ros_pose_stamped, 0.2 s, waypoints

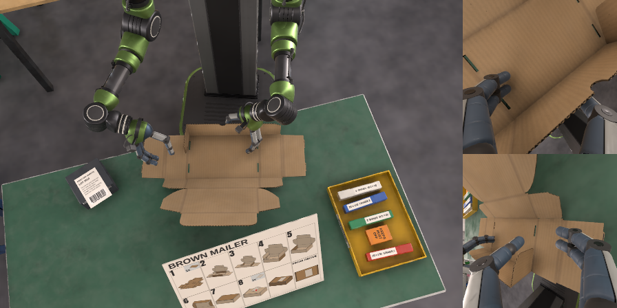R 514 -145 890, 35 57 -75, 27 -82 -50, 50, tips 0 -34 145, 12 33 147, -12 33 146. L 410 92 831, 26 -34 -91, -61 -79 12, 93, tips 0 56 146, 12 -54 147, -12 -54 146. Base. Camera 1007 178 2210, -36 -7 -93, -9 100 -4
right_pose: {position: {x: 0.5142, y: -0.1447, z: 0.8896}, orientation: {x: -0.931, y: -0.081, z: -0.211, w: 0.286}}
right_gripper: {position: 0.0498}
right_thumb: {thumb_x: 0.0000, thumb_y: -0.0340, thumb_z: 0.1454}
right_index: {index_x: 0.0115, index_y: 0.0332, index_z: 0.1466}
right_middle: {middle_x: -0.0115, middle_y: 0.0327, middle_z: 0.1463}
left_pose: {position: {x: 0.4104, y: 0.0923, z: 0.8309}, orientation: {x: 0.928, y: -0.303, z: 0.178, w: 0.124}}
left_gripper: {position: 0.0928}
left_thumb: {thumb_x: 0.0000, thumb_y: 0.0557, thumb_z: 0.1456}
left_index: {index_x: 0.0115, index_y: -0.0542, index_z: 0.1467}
left_middle: {middle_x: -0.0115, middle_y: -0.0542, middle_z: 0.1464}
base: {forward: 0.0000, left: 0.0000, turn_left: 0.000}

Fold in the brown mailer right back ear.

right_pose: {position: {x: 0.5316, y: -0.1590, z: 0.8836}, orientation: {x: -0.915, y: -0.141, z: -0.236, w: 0.296}}
right_index: {index_x: 0.0115, index_y: 0.0329, index_z: 0.1465}
right_middle: {middle_x: -0.0115, middle_y: 0.0325, middle_z: 0.1464}
left_pose: {position: {x: 0.4099, y: 0.0923, z: 0.8242}, orientation: {x: 0.929, y: -0.299, z: 0.173, w: 0.136}}
left_gripper: {position: 0.0951}
left_thumb: {thumb_x: 0.0000, thumb_y: 0.0552, thumb_z: 0.1459}
left_index: {index_x: 0.0115, index_y: -0.0541, index_z: 0.1459}
left_middle: {middle_x: -0.0115, middle_y: -0.0605, middle_z: 0.1469}
